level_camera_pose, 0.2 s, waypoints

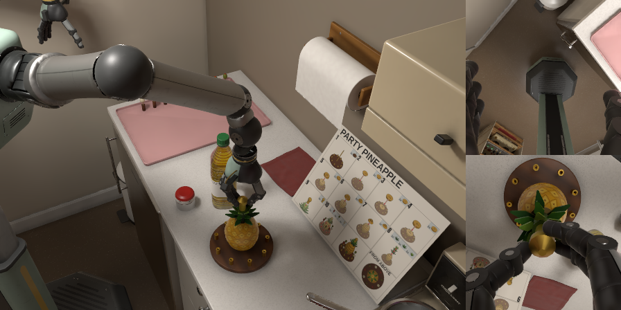R 31 899 804, 0 100 1, -88 0 48, 21, tips 0 -21 144, 23 9 146, 0 18 146, -23 78 145. L -612 805 1474, 0 100 0, 94 0 -33, 126, tips 0 76 145, 23 -74 147, 0 -74 147, -23 -74 147. Base. Camera 1113, 0 68 73, 100 0 0
R508725451500600501412500548021t500500500i500500500m500500500r500500500 L347701619500600500594500467126t500500500i500500500m500500500r500500500 B500500500

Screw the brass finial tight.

R508725451500600501443499582006t500511496i500491497m500491497r500499500
